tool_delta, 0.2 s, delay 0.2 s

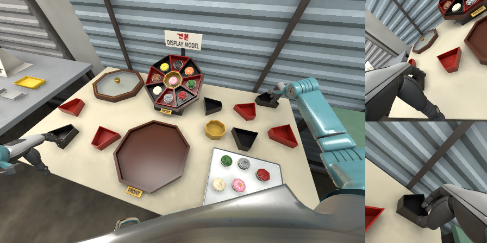R 487 470 516, 8 98 18, 41 -19 89, 24, tips 15 27 124, 21 66 125, 4 66 125. L -459 433 179, 0 100 0, 17 0 -99, 96, tips 15 12 123, 21 -106 124, 4 -106 125. Base. Head -13 53. Camera 534, 0 79 61, 100 0 0

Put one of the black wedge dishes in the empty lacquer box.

R506500502497503484499t500501500i500500500m500499500
